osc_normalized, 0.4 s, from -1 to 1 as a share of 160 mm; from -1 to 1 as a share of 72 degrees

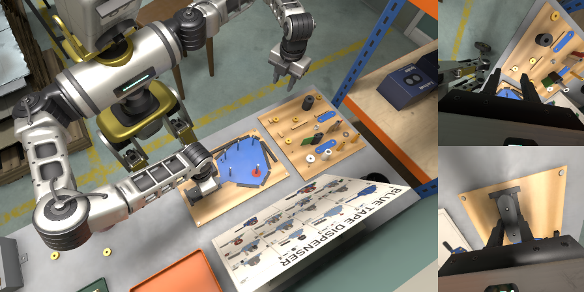R 356 -3 891, 0 -1 -100, -98 20 -1, 29. L 289 390 1005, 0 0 -100, 99 17 0, 42. Base. Camera 598 -114 1659, -37 27 -89, 65 76 -3

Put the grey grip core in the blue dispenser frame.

[0.001, 0.002, -0.030, -0.034, 0.009, 0.000, 0.58, 0.000, 0.000, 0.000, 0.000, 0.000, 0.000, 0.23, 0.000, 0.000, 0.000]
